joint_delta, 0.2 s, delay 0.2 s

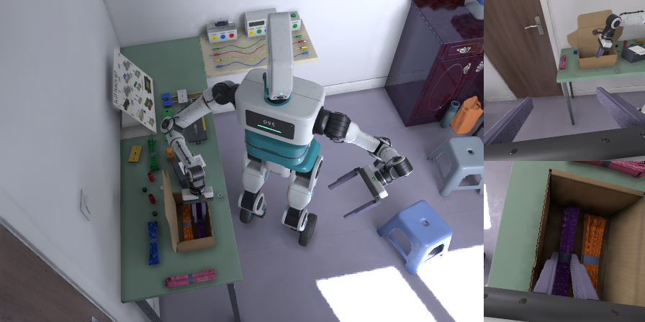R joints 34 47 -52 115 44 -82 17, 454 -206 35, 30 8 -95, 57 -82 11, 25. L joints -34 32 73 133 -64 93 -45, 280 344 292, 59 -65 -47, -75 -66 -3, 128. Torso joints 372. Base. Camera 1118 389 1673, -51 -28 -81, -42 91 -5

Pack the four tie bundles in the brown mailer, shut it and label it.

R502500501502502497501515 B500500500
